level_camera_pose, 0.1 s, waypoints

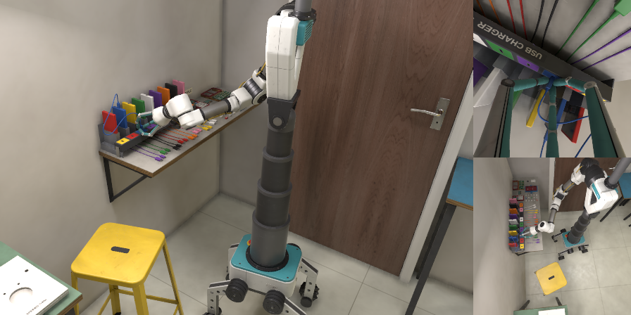R -393 839 1599, -68 60 42, -54 -3 -84, 8, tips 0 -15 198, 5 6 197, -7 5 198. Base. Camera 1737, 2 52 85, 100 -4 0
R402710650432560542446497416008t500500500i500500500m500500500 B500500500

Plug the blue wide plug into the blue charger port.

R403709649432560542446497416010t500499500i501500500m499500500
